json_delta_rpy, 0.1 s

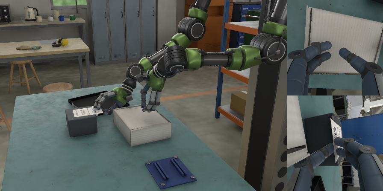R 721 -127 77, 92 34 -18, 21 -3 98, 0, tips 0 -7 144, 12 6 146, -12 8 146. L 576 33 122, 29 -13 -95, 6 -99 15, 14, tips 0 16 145, 12 -15 146, -12 -15 147. Base. Camera 977 989 562, -35 -86 -36, -92 38 -1

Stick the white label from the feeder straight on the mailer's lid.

{"left": {"position": {"x": 13.9, "y": 5.5, "z": 2.9}, "rotation": {"roll": -3.1, "pitch": 3.3, "yaw": 6.2}}}
